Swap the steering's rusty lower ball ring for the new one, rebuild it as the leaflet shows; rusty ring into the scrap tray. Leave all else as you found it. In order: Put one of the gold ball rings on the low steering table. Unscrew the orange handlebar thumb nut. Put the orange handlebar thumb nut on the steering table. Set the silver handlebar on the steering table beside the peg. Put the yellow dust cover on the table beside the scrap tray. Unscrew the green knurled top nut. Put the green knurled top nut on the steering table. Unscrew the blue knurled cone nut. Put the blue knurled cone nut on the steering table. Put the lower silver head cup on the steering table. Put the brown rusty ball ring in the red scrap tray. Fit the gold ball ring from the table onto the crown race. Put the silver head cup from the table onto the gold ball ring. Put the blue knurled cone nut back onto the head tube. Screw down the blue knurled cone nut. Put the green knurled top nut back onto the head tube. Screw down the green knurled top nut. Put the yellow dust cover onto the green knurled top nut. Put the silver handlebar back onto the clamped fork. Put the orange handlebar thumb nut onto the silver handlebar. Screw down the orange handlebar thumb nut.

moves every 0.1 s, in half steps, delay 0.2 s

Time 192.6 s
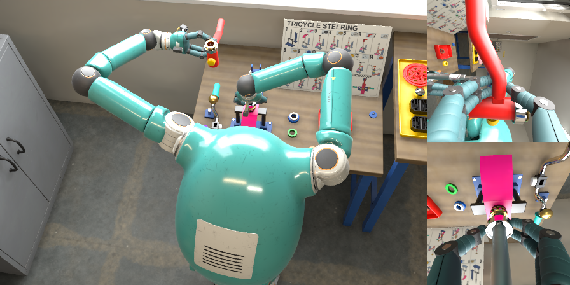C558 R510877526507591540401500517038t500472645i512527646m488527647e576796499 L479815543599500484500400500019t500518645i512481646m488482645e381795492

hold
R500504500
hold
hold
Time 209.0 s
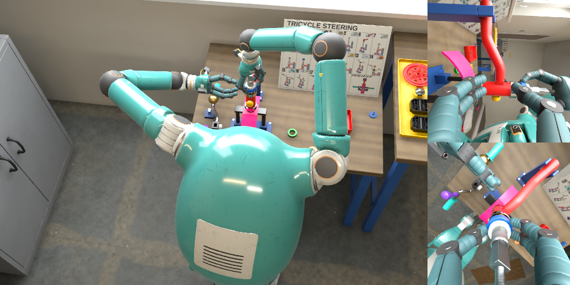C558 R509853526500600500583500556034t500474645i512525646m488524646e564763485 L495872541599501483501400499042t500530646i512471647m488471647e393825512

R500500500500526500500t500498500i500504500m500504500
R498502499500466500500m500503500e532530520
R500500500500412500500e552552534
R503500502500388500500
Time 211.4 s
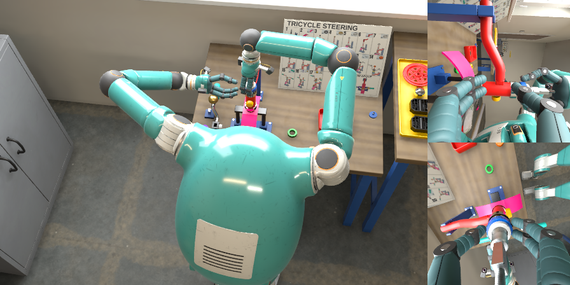C558 R510853526500600500471500404043t500470645i512530647m488530646e580793497 L496872541599502483501400499042t500530646i512471647m488471647e393825512

R500500500500384500500e500512503
R500500500500422500500t500499500i500495500m500495500
Rt500503499i500499500m500499500
R500500497500534500500t500512497i500494498m500493498
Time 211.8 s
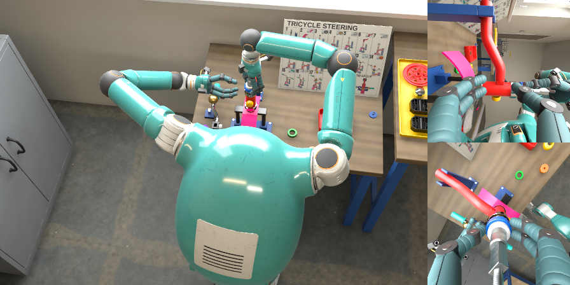C558 R510853527500600500556500417037t500472646i512526646m488526646e580797498 L495872541599502483501400499042t500530646i512471647m488471647e393825512

R501500498500588500500t500521493i500488496m500488496e501490498
R501500498500612500500t500523492i500486495m500485495
R501500498500618500500t500523492i500486496m500484495e499478494
R500498500500618500500t500522492
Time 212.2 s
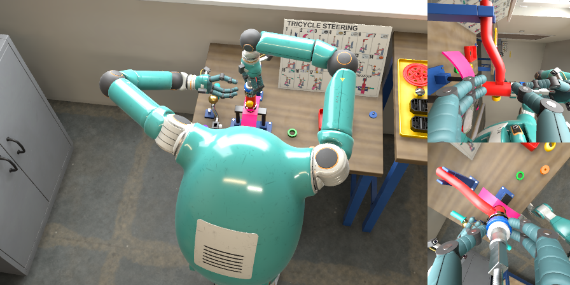C558 R510853526500600500540500408034t500473645i512523646m488525646e580796498 L495872541599501483501400499042t500530646i512471647m488471647e393825512

R500498500500618500500
R500498500499618502500m500483495e495482497
R500498500499620502500
R500498500500620500500e496480495
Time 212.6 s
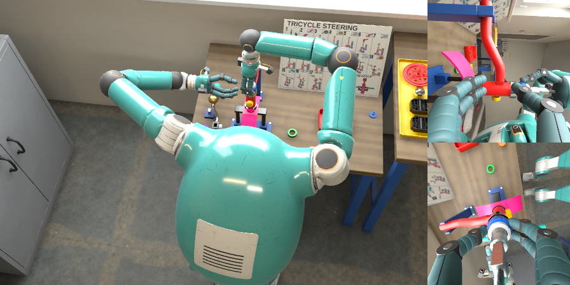C558 R510853526500600500453500412033t500474645i512523646m488525646e579793497 L495872541599501483501400499042t500530646i512471647m488471647e393825512

R500500503500618500500
R500500503500618500500e496474492
R500498503501618498500
R502498504501618498500
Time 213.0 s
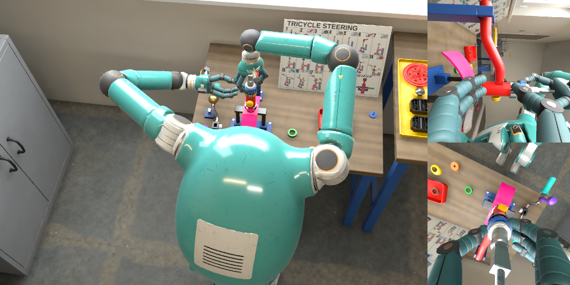C558 R510853526500600499402500482033t500475645i512523646m488525646e579788496 L495872541599501483501400499042t500530646i512471647m488471647e393825512

R502500504502620501500e494474491
R502498504502620501500
R505498503500618500500e490472490
R505498503500618500500
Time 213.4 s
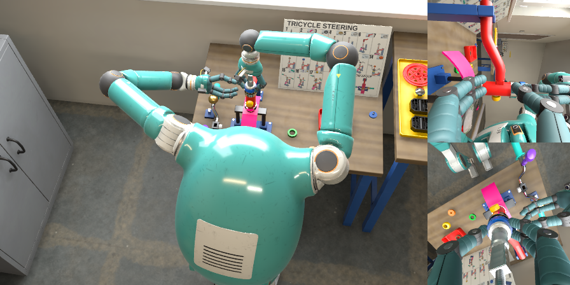C558 R510853526500600500425500566033t500475645i512523646m488525646e577783494 L495872541599501483501400499042t500530646i512471647m488471647e393825512

R505498503500618500500
R505498503500618500500e486470488
R506498502498618499500
R506498502498620499500e484468484
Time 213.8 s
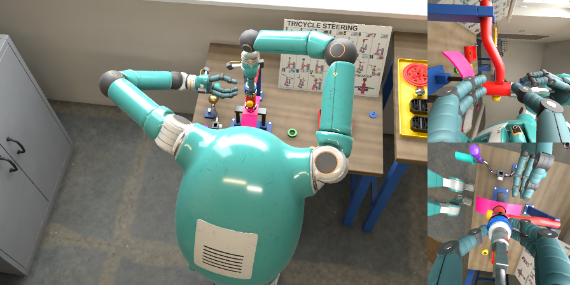C558 R509853526499600500504500600033t500475645i512523646m488525646e575778493 L495872541599501483501400499042t500530646i512471647m488471647e393825512

R507498500500620500500t500518494i500487496m500485496
R506498499501618498500t500508498i500495499m500494499e480468483
R506498499498614499500t500500499i500501500m500501500
R504498498498578499500t500499500i500502500m500502500e485478487
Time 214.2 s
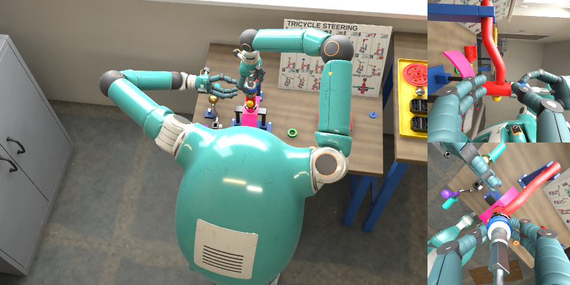C558 R509853527499600500581500558033t500474645i512523646m488525646e571771490 L495872541599501483501400499042t500530646i512471647m488471647e393825512

R504500498500532500500t500498500i500504500m500504500
R501500498500506500500
hold
R500500500500496500500
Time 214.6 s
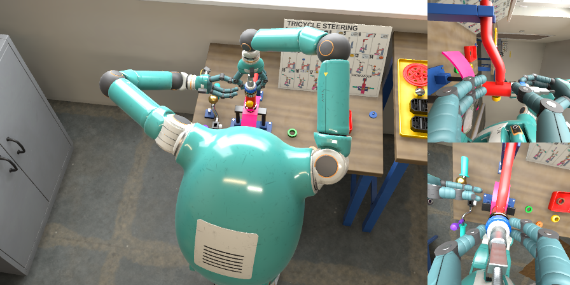C558 R510853526500600500600500505039t500470646i512525646m488527647e568766487 L495872541599501483501400499042t500530646i512471647m488471647e393825512

R500500500500458500500t500501499
R500500500500412500500e518522513
R503502500500388500500
R503500500500384500500e522528513
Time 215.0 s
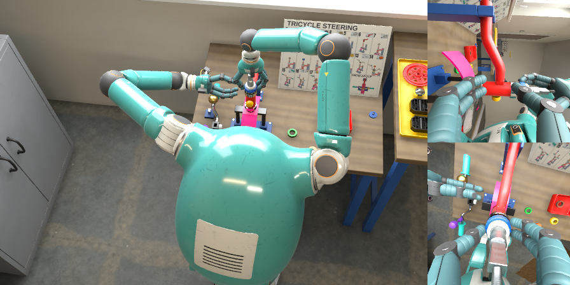C558 R510853526500600500598500518041t500470645i512527646m488529647e569768488 L495872541599501483501400499042t500530646i512471647m488471647e393825512

R500500500500382500500
R499500502501382498500e514526512
R502502501501382498500
R500500500500382500500
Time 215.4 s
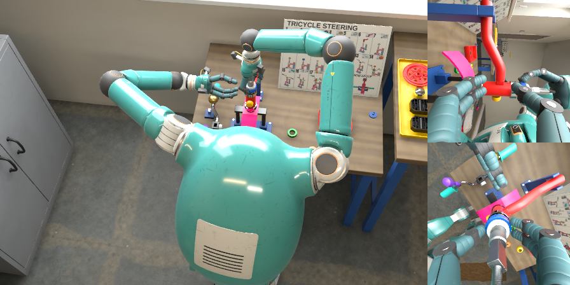C558 R510853526500600500550500587041t500470645i512527646m488529647e573774491 L495872541599502483501400499042t500530646i512471647m488471647e393825512

R500500500500382500500e513526509
R500500500500382500500
R500500500500384500500e509524509
R500502500500384500500i500501500
